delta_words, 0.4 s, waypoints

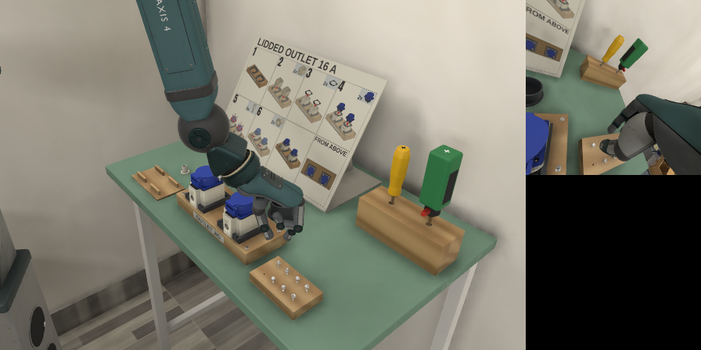R 31 513 618, 0 100 0, 100 0 -7, 7, tips 15 31 124, 16 62 126, 6 44 75. Base. Camera 608, 0 54 84, 100 -1 0

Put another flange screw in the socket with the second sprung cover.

R right 1 down 59 near 2 tipaway 0 close 1t500500500i500500500m500500500 B500500500
